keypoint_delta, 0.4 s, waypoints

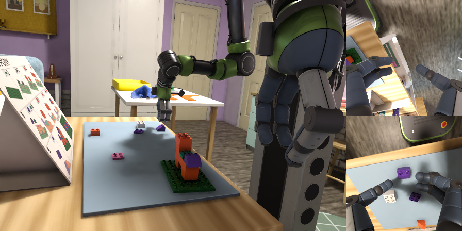R -30 226 954, 0 100 0, 25 0 -97, 42, tips 0 -31 130, 12 29 130, -12 29 130. L 125 87 248, 0 100 -1, -10 -1 -99, 43, tips 0 31 129, 12 -30 131, -12 -30 130. Base. Camera 278, 2 21 98, 100 -7 0

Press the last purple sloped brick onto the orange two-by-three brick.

R501526500498499496497499505t500502500i500498501m500498501 L500500500t500500500i500500500m500500500 B500500500
